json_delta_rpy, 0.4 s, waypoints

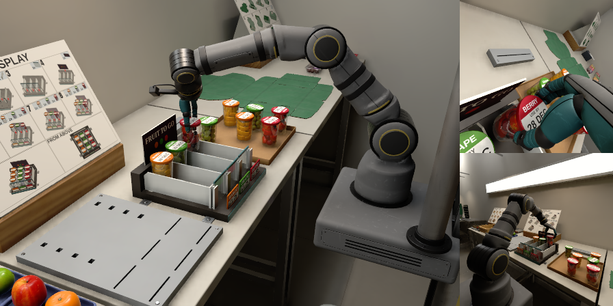R 562 68 932, -2 -2 -100, 36 -93 2, 46, tips 13 9 104, 18 67 105, 4 68 105. Base. Camera 8 1035 1401, 37 -82 -45, -91 -42 2

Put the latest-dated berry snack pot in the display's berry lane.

{"arm": {"position": {"x": 0.2, "y": 0.0, "z": -42.0}, "rotation": {"roll": -0.6, "pitch": 0.3, "yaw": 0.1}, "grip": 0.39, "thumb": {"thumb_x": 0.9, "thumb_y": 20.7, "thumb_z": -3.0}, "index": {"index_x": -0.7, "index_y": -14.4, "index_z": -2.1}, "middle": {"middle_x": -0.4, "middle_y": -8.6, "middle_z": -1.4}}}
